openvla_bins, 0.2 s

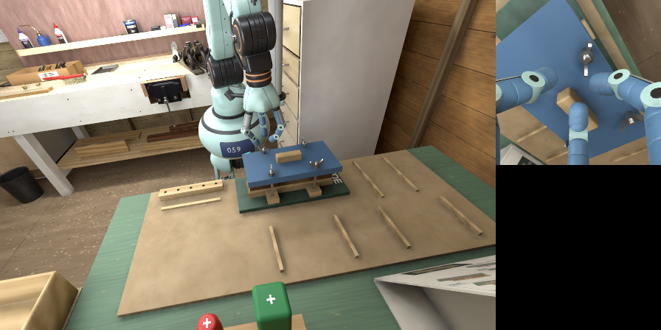R 47 -78 645, 13 77 62, 83 -43 36, 29, tips 0 -29 146, 17 10 145, -17 10 145. Base. Camera 522, -11 -79 -61

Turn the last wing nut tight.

128 128 133 125 103 112 30 128 130 128 130 129 129 126 129 129 128 128 128
